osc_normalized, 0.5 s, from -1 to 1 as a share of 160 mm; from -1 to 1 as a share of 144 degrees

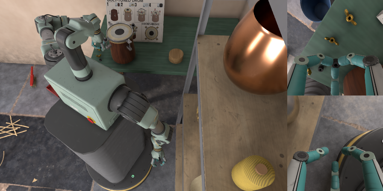R 88 -314 333, -34 -25 -91, -28 95 -15, 36, tips 0 -26 146, 22 13 147, -22 13 147. L 452 409 805, 0 0 -100, 99 12 0, 13, tips 0 16 132, 12 -7 131, -12 -7 132. Base. Camera -224 -478 1839, 42 33 -85, 56 -83 -4

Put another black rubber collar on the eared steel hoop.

[0.000, 0.000, 0.000, 0.000, 0.000, 0.000, 0.50, 0.000, 0.000, 0.000, 0.000, 0.000, 0.000, 0.000, 0.000, 0.000, 0.006, -0.061, 0.735, -0.001, 0.002, 0.010, 1.00, 0.000, 0.000, 0.000, -0.008, 0.009, -0.007, 0.000, 0.000, 0.000, 0.000, 0.000, 0.000]
